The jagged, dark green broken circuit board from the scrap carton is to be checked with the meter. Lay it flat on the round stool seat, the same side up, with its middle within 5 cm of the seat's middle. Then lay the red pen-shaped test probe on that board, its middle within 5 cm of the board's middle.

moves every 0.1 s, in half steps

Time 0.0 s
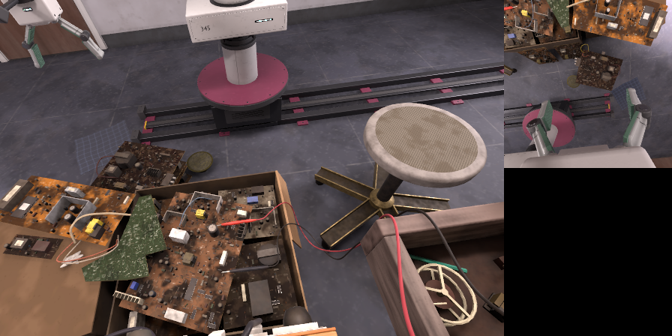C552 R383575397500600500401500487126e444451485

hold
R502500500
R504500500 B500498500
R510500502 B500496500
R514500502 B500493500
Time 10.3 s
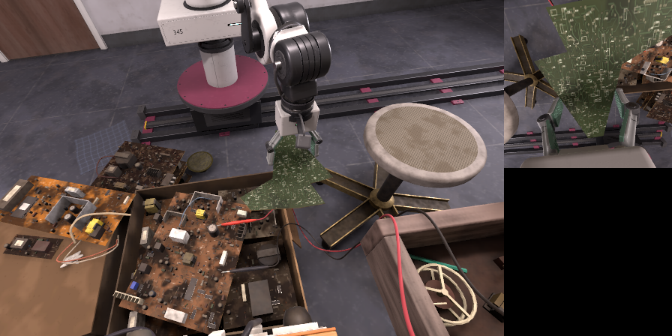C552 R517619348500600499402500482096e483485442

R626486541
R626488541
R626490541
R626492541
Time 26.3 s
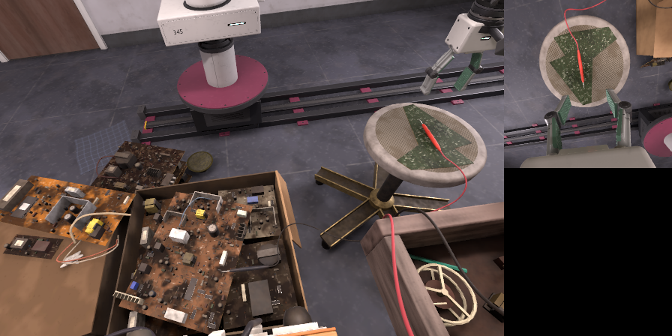C552 R609597379500600500400500493070e522495462

hold
hold
hold
hold
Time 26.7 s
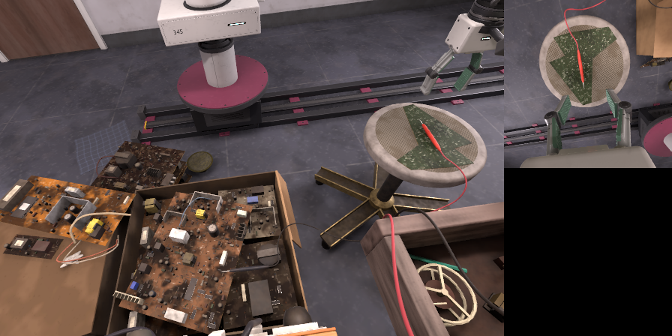C552 R609597379500600500400500493070e522495461

hold
hold
hold
hold
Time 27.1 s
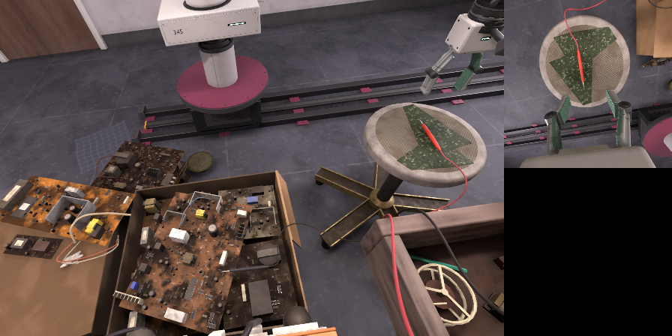C552 R609597379500600500400500493070e522495461

done
